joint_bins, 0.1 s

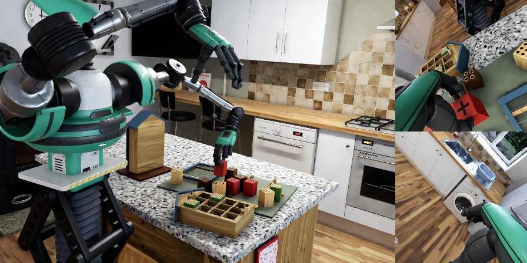R joints 121 22 -78 94 -96 100 -109, 431 8 526, 0 0 -100, 100 0 0, 96, tips 15 -12 123, 21 106 124, 4 106 125, -13 107 122, -28 104 102. L joints 30 102 -67 76 144 -81 -132, 221 577 129, -1 1 -100, 0 100 1, 37, tips 15 -18 125, 24 -70 125, 6 -70 126, -9 -40 60, -21 -40 54. Torso joints 406. Base. Camera 797 -815 608, -43 87 -23, 89 45 5

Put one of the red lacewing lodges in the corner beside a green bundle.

128 128 128 128 128 128 128 255 128 128 128 128 128 128 128 128 128 128 128 128 128 128 128 130 135 130 146 128 134 138 60 128 128 128 128 128 128 128 128 128 128 128 128 128 128 128 128 128 128 128
